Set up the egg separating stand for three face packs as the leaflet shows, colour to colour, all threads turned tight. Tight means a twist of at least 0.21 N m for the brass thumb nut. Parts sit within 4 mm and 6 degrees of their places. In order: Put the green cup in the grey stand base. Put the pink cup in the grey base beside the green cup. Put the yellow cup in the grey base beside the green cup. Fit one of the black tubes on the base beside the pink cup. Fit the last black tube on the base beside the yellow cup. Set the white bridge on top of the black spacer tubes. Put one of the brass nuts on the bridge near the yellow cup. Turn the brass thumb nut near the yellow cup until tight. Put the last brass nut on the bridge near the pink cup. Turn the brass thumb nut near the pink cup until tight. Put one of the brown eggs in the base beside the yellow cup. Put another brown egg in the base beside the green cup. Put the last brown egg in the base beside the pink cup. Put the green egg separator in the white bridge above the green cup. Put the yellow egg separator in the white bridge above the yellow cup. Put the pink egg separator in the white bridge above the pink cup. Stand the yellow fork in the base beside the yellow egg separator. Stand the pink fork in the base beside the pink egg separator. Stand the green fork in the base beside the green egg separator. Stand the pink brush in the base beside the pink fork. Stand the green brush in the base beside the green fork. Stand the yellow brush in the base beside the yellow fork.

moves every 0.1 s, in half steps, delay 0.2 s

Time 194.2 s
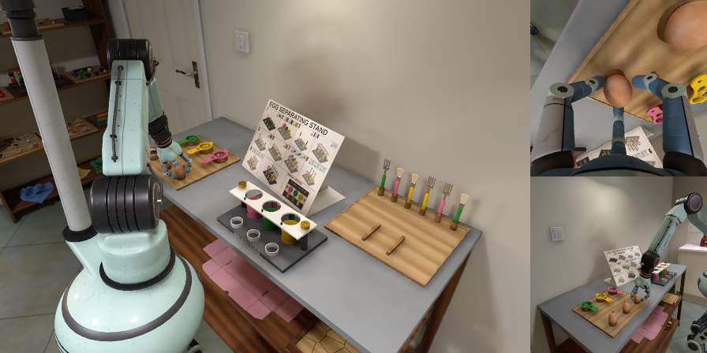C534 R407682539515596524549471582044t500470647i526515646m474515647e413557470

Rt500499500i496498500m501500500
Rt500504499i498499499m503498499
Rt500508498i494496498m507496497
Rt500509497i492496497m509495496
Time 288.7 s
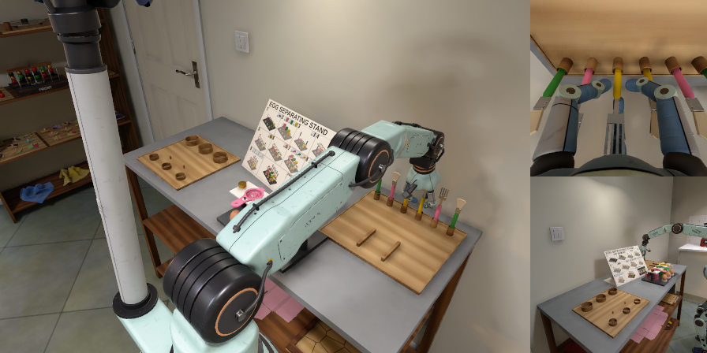C534 R620671472525594521476485596024t500480646i517510645m483510646e543589401

hold
Rt500506499i497498500m503498500
hold
Rt500506499i496498500m504498500
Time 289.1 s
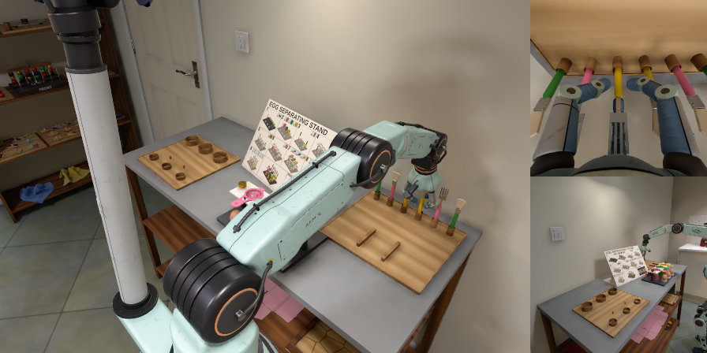C534 R620670472525594522477483596028t500478647i519511646m481511646e544589401

Rt500504500i496498500m504498500
Rt500504500m504498500
Rt500504500i496498500m504498500
Rt500504500i496498500m504498500
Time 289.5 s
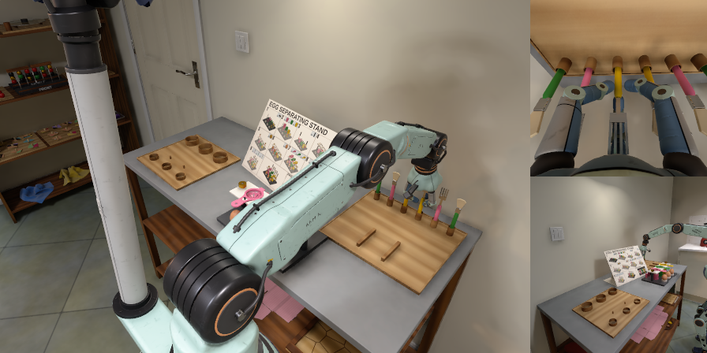C534 R620670472525594523477483596017t500485646i515509646m485509646e544589401

Rt500504500i496498500m504498500
Rt500499500i500499500m501500500
Rt500503498i496497497m505497497
Rt500506497i491495495m509495495
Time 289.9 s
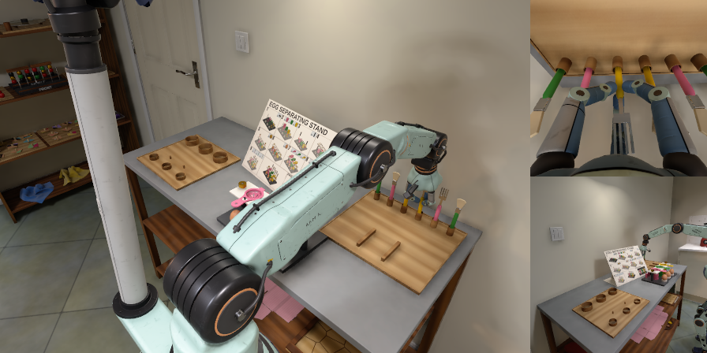C534 R620670472525594523477483596010t500489647i512507647m488507647e544589401

Rt500508496i489494494m510494494
hold
hold
R500486500
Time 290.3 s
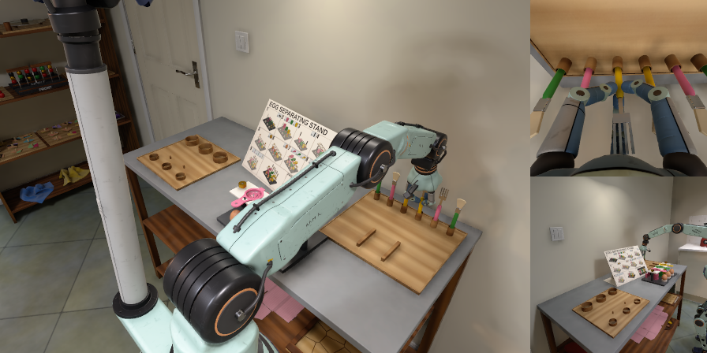C534 R620671472525594522477483596008t500489646i511506646m489506646e544589401

R500472500
R498454500
R496444500
R488440499
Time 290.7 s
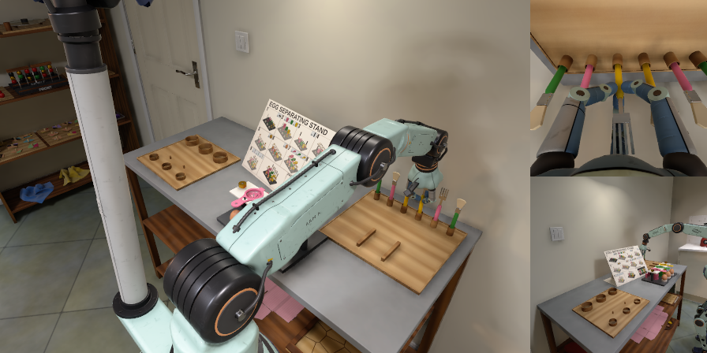C534 R620667472525594523477483596008t500490646i511506646m489506646e543587401

R474446498500500502500
R450464496
R425484494
R405494492500502504500
